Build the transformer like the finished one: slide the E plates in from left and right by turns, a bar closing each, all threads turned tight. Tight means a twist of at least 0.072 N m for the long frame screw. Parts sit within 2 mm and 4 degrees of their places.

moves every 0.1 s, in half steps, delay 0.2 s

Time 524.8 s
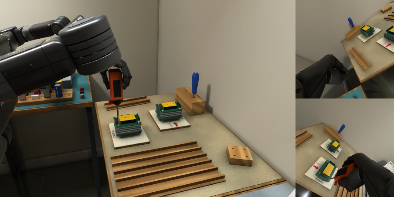C524 R472572441501600495595501531036t515521624i522571625m504572625r487572622l472568609e476519361 L429578519501600500405501469000t514459625i521449626m504448625r487449622l473447609e331546531

hold
hold
hold
R499510497
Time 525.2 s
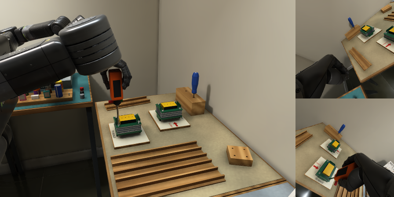C524 R472572441501600495595501531036t515521624i522571625m504572625r487572622l472568609e476519361 L429578519501600500405501469000t514459625i521449626m504448625r487449622l473447609e331546531

hold
hold
hold
R500510496
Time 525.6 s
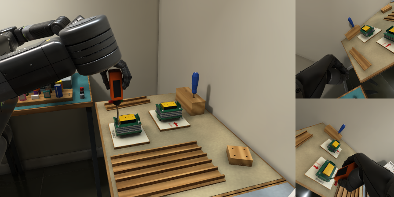C524 R472572441501600495595501531036t515521624i522571625m504572625r487572622l472568609e476519361 L429578519501600500405501469000t514459625i521449626m504448625r487449622l473447609e331546531

hold
hold
hold
hold
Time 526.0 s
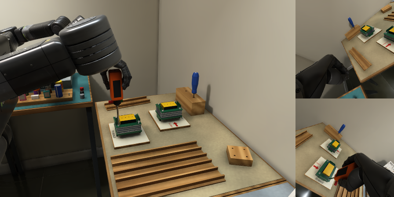C524 R472572441501600495595501531036t515521624i522571625m504572625r487572622l472568609e476520361 L429578519501600500405501469000t514459625i521449626m504448625r487449622l473447609e331546531

hold
R499510497
hold
hold
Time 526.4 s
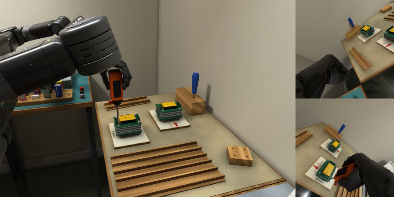C524 R472572441501600495595501531036t515521624i522571625m504572625r487572622l472568609e476520361 L429578519501600500405501469000t514459625i521449626m504448625r487449622l473447609e331546531

R502510497
hold
R500510496
hold
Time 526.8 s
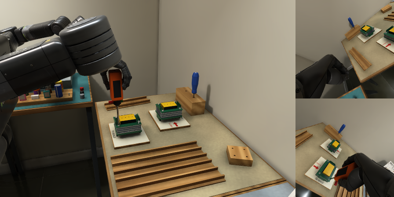C524 R472572441501600495595501531036t515521624i522571625m504572625r487572622l472568609e476520361 L429578519501600500405501469000t514459625i521449626m504448625r487449622l473447609e331546531

hold
R500512496t503539485i499479494m500488496
hold
hold
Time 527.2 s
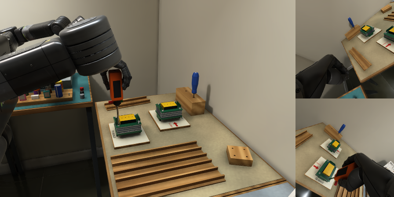C524 R472572441501600495595501531036t515521624i522571625m504572625r487572622l472568609e476520361 L429578519501600500405501469000t514459625i521449626m504448625r487449622l473447609e331546531

hold
hold
hold
hold
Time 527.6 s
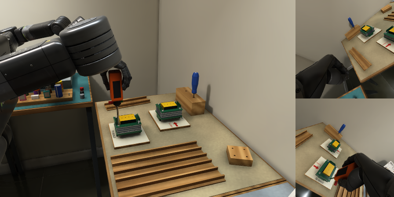C524 R472572441501600495595501531036t515521624i521571625m503572625r487572622l472568609e476520361 L429578519501600500405501469000t514459625i521449626m504448625r487449622l473447609e331546531

hold
R500508496499502502500
R500508496
Rt509540485i499482494r500492498
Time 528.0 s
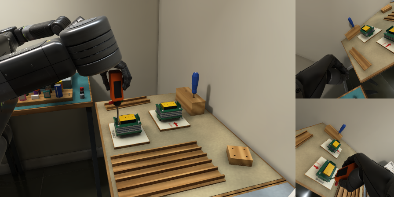C524 R472573442501600495595501531036t512520624i521570625m504572625r487574622l472568609e476520361 L429578519501600500405501469000t514459625i521449626m504448625r487449622l473447609e331546531

R501508494
Rt513540486i499483495
hold
Rt514541485r499492498
